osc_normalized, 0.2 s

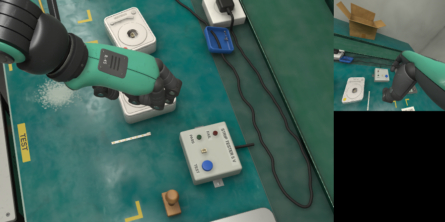R 620 -303 995, 12 10 -99, 91 -42 7, 39, tips 22 16 149, 23 97 145, 9 54 93. Camera 549 -668 1656, 15 44 -89, 96 -27 3

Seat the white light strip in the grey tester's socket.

[-0.064, 0.028, -0.098, 0.060, -0.060, -0.206, 0.51, 0.007, 0.012, -0.023, 0.013, -0.041, -0.009, 0.000, 0.000, 0.000]
